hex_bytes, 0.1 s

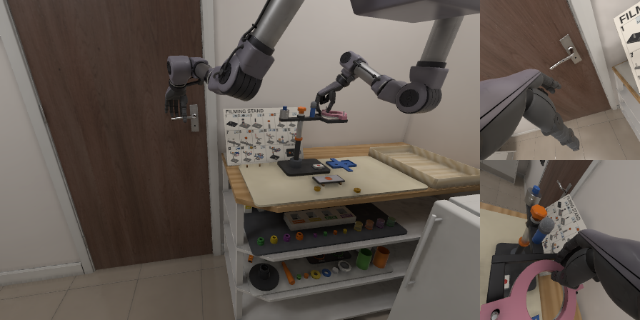R 394 190 1056, 1 100 1, -89 1 45, 13, tips 15 32 124, 22 60 125, 5 60 126, -12 43 56, -28 40 51. L -245 199 948, 0 100 0, 42 0 -91, 96, tips 15 12 123, 26 -105 124, 5 -106 125, -16 -106 122, -40 -102 103. Base. Camera 471, 0 38 92, 100 -1 0

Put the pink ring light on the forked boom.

8097F58027FE80080EFFF800800800800800800800800800800800800800800800800800800800800800000800800800800800800800800800800800800800800800800800800
